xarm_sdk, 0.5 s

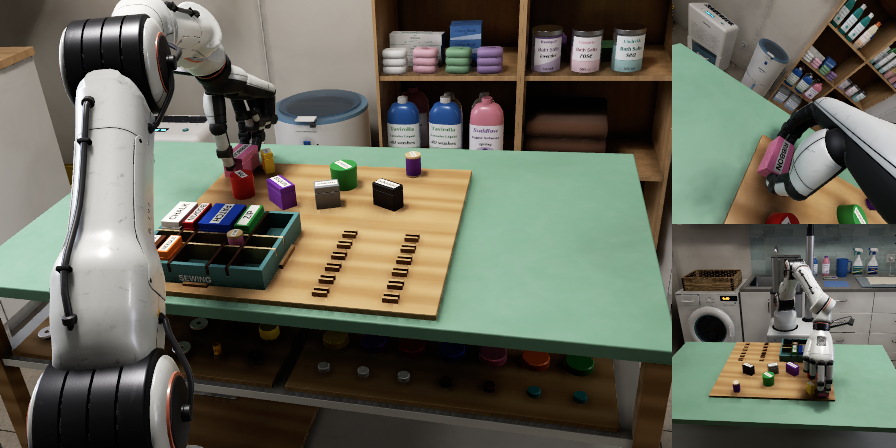R 836 192 55, 0 -1 -100, 100 -9 1, 66, tips 21 21 177, 34 109 178, 9 109 178, -14 57 93, -30 56 83. Base. Camera -332 -343 559, 84 26 -47, 25 -97 -8
arm.set_servo_cartesian([835.6, 191.7, 54.8, 179.7, 0.5, 84.6])
arm.set_gripper_position(411)
arm.move_thumb(21.3, 21.3, 176.6)
arm.move_index(33.5, 108.5, 177.9)
arm.move_middle(8.8, 108.6, 177.7)
arm.move_ring(-14.2, 57.2, 92.5)
arm.move_little(-30.2, 55.8, 83.3)
base.move(0.0, 0.0, 0.0)

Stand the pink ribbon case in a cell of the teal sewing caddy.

arm.set_servo_cartesian([823.0, 183.7, 116.1, 179.8, 0.5, 84.8])
arm.set_gripper_position(312)
arm.move_thumb(22.3, 37.3, 174.7)
arm.move_index(33.4, 99.6, 176.8)
arm.move_middle(8.8, 100.6, 175.7)
arm.move_ring(-14.1, 58.1, 84.3)
arm.move_little(-29.2, 57.2, 76.3)
base.move(-0.1, -0.1, 0.0)
